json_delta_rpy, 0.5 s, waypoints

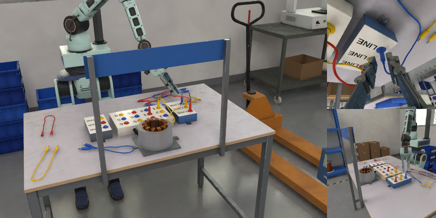R 474 408 909, 35 45 -82, -79 61 0, 24. Base. Camera 1983 -203 1546, -86 31 -41, 35 94 -3

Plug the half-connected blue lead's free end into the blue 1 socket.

{"arm": {"position": {"x": -30.7, "y": -35.9, "z": 70.8}, "rotation": {"roll": -4.5, "pitch": 3.3, "yaw": 0.1}, "grip": 0.22}, "base": {"forward": -0.1, "left": 0.0, "turn_left": 0.0}}
